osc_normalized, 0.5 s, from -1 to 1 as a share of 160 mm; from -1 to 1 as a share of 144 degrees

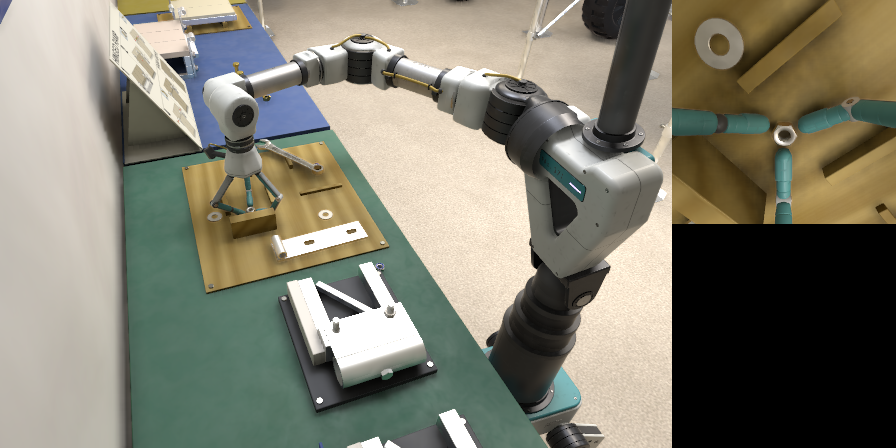R 607 -376 -20, 0 0 -100, -91 -41 0, 28, tips 0 -21 167, 17 10 167, -18 10 167. Base. Camera 658 509 730, -21 -72 -66, -96 28 0

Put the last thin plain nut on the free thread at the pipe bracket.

[0.000, 0.000, 0.000, 0.000, 0.000, 0.000, 0.84, 0.000, 0.049, -0.004, -0.042, -0.027, -0.001, 0.041, -0.021, -0.001, 0.000, 0.000, 0.000]
